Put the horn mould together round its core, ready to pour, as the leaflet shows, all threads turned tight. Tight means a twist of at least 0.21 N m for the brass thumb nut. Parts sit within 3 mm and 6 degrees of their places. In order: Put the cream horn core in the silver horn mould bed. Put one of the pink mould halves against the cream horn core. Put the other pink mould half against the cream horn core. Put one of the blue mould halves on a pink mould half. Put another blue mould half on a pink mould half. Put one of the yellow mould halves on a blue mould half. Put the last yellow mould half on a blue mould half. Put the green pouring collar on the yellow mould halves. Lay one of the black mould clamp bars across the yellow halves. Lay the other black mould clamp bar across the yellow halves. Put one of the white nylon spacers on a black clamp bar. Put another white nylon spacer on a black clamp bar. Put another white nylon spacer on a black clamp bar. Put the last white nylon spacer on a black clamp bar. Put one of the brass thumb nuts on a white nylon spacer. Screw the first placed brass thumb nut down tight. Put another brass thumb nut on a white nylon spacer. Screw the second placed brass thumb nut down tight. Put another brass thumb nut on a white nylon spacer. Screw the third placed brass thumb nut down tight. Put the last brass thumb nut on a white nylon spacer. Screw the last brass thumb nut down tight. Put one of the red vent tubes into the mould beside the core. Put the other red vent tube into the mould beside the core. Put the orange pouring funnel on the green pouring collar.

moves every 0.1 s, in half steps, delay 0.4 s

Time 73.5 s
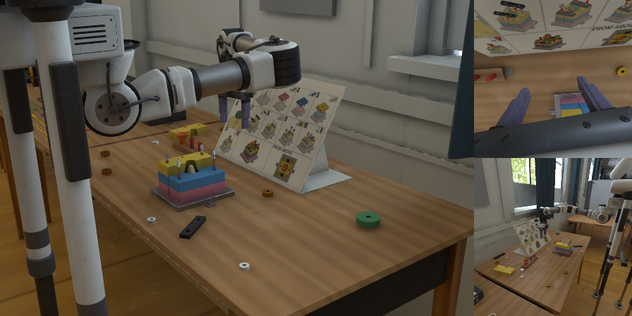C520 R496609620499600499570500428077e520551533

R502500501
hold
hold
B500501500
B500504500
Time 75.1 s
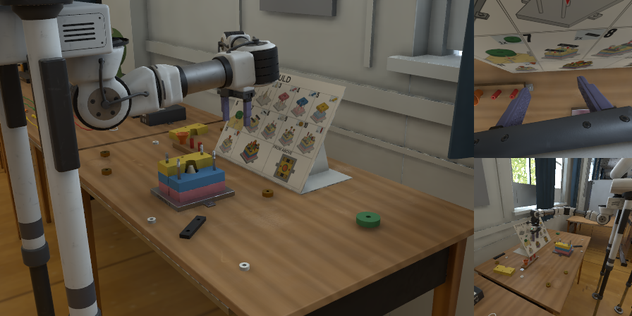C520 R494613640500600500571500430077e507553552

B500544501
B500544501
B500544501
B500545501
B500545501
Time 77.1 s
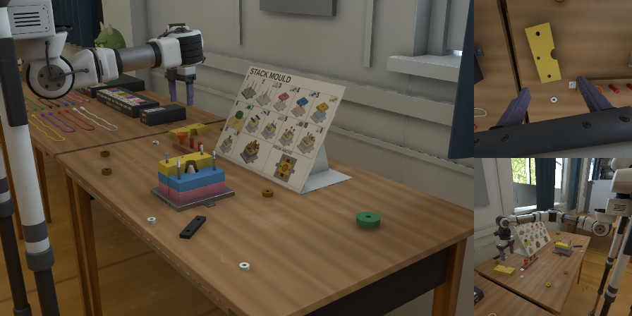C520 R448613705500600500572500430077e463553616

hold
hold
R502518504
R502536507
R502558507
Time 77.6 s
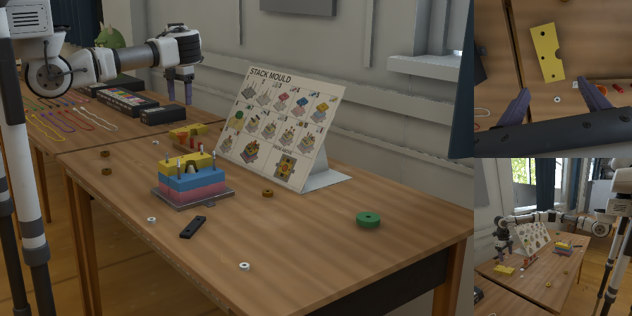C520 R447613706500600500572500430077e463553616

R502572504
R503582502
R502582501
R502566501
R500544500
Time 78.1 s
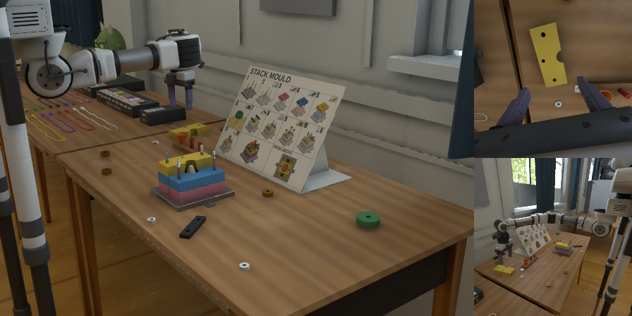C520 R448622707500600500572500431077e462559618

R500524500
R500514500
hold
hold
R500500500500500500460
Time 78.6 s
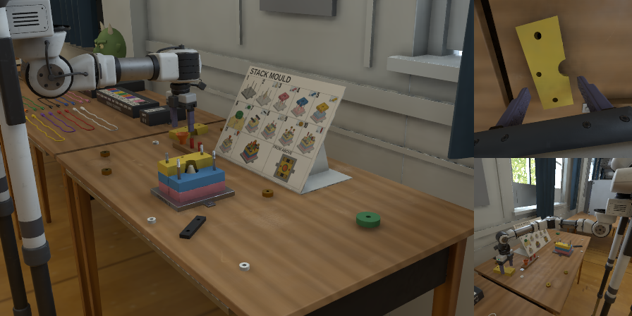C520 R448638707500600500572500430077e461566618

R500500500500500500460
R500500500500500500460
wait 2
R500500500500500500460
R500500500500500500490
R500500500500500500490
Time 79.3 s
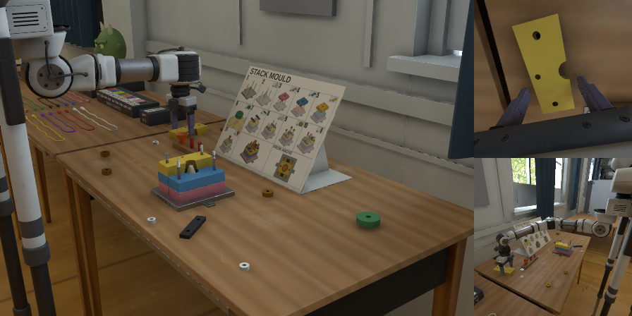C520 R448640707500600500572500431069e461567619

R500500500500500500490
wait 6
R500488500
R499472494500504500500
R502450468500518500500
R503436437500534500500
R506436414500550500500
R506442404500560500500
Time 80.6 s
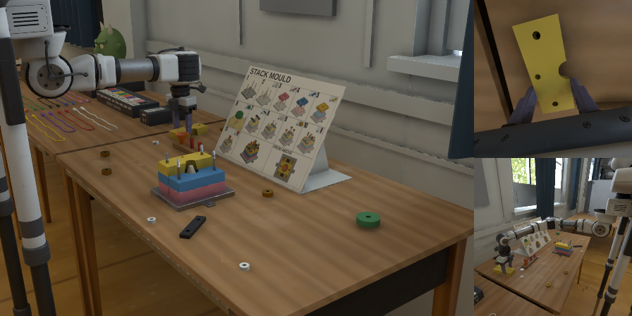C520 R448639707500600500572500431054e461566618

R507448396499568502500
R506450394499574502500
R507452392500580500500
R507454392500584500500e518476395
R509458393500588500500
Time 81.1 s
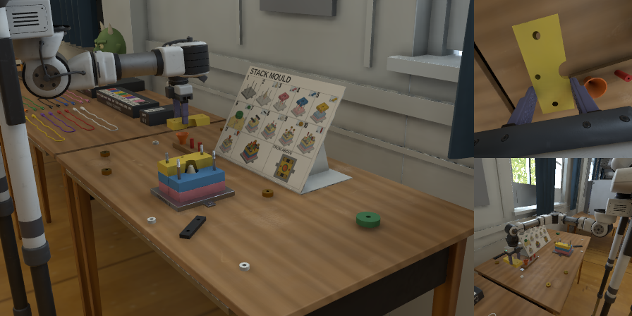C520 R449623688501600500539500408054e472556598

R512462393499590502500
R515464393499592502500
R516468394500592500500
R519474393500590500500
R523476394500590500500
